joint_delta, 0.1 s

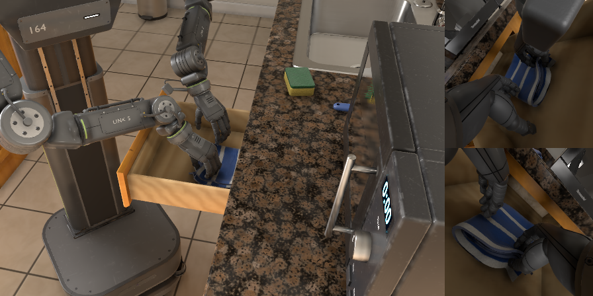R joints 44 -3 -99 82 9 -58 64, 355 202 783, 3 3 -100, 74 67 4, 23, tips 13 22 104, 18 57 105, 4 58 105, -11 53 102, -23 55 92. L joints -42 48 -13 135 -8 -58 63, 264 270 805, -3 -1 -100, -98 -20 4, 68, tips 13 1 104, 18 -79 105, 3 -79 106, -10 -80 102, -24 -81 89. Torso joints 786. Camera 1014 -197 1545, -61 42 -67, 55 83 2

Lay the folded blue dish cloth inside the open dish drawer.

R454534501527359533553515t500492500i500507500m500506500r500509500l500511500 L501500500499500500500501t500500500i500500500m500500500l500500500
